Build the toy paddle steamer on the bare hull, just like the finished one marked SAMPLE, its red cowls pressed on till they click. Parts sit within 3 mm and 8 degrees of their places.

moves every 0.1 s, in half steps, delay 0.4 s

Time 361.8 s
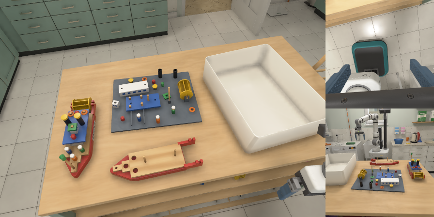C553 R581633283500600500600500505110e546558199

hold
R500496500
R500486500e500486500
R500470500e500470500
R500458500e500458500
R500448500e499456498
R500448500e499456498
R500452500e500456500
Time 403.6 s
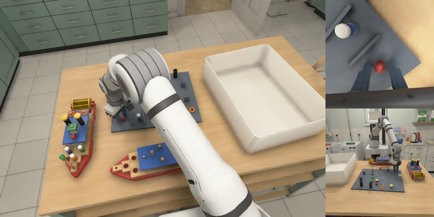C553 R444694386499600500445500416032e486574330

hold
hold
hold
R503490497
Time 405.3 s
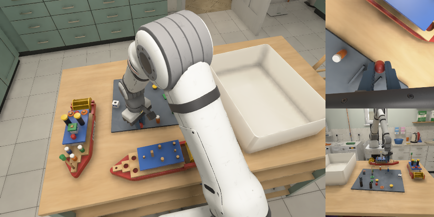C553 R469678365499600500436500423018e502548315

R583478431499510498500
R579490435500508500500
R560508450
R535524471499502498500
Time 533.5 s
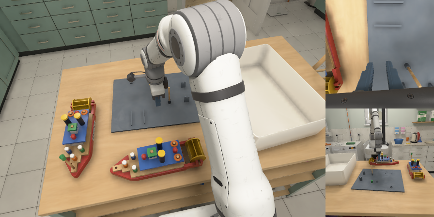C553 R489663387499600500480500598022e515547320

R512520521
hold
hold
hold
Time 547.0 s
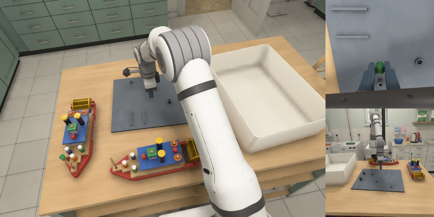C553 R479677406500600501480499598017e508566335

R460474398
R462474397
R460474395
R459474397
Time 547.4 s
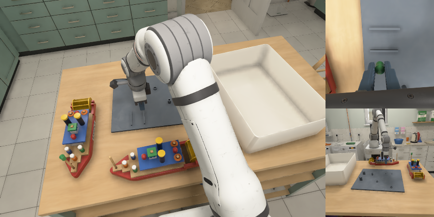C553 R469671383500600501480499598017e504553322

R460474398
R460476398
R460476398
R460476398
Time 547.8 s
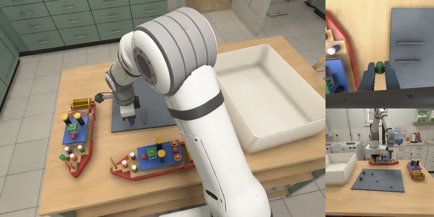C553 R461666361500600501480499598017e502544309

R462476404
R467480413
R476498439
R488514466
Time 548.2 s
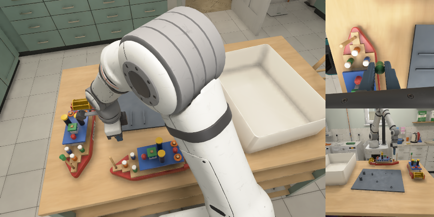C553 R453661341500600501480499598017e501538296

R495516491
R499506498
hold
hold
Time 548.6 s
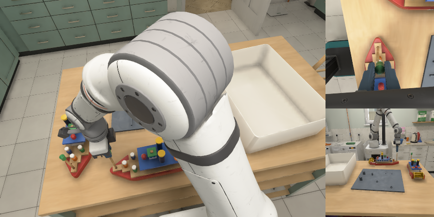C553 R447659325500600501480499598017e501535287

hold
R500504500
R500508500
R500512500
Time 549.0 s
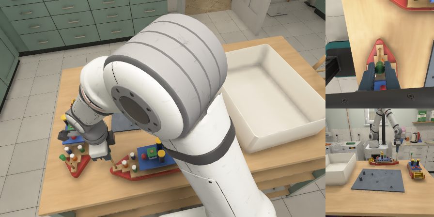C553 R446660324500600500480500598017e499535287

R500512500
R500510500
R500510500
R500512500
R500512500
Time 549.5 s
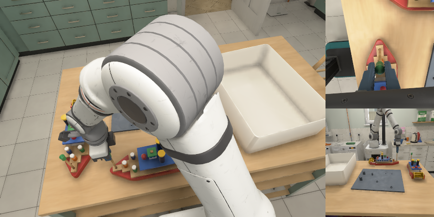C553 R446661325500600500480500598017e499536287

hold
hold
hold
R502500499500500500510
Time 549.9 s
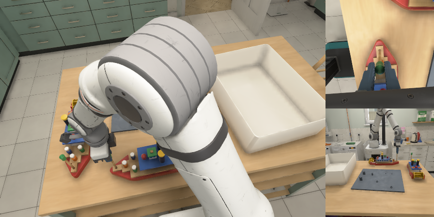C553 R446664325500600500480500598017e497537288

R500500500500500500505
hold
hold
hold
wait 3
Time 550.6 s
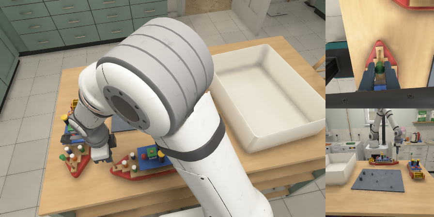C553 R446665325500600500480500598017e497537289

R502500499500500500508
hold
hold
hold
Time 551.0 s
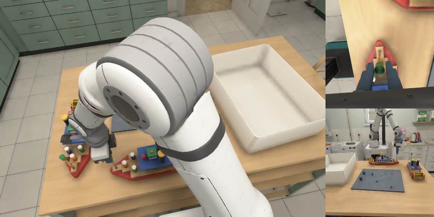C553 R446665325500600500480500598022e497537289

R500490500
R500472500
R502448499500500500540
R506428498500500500540
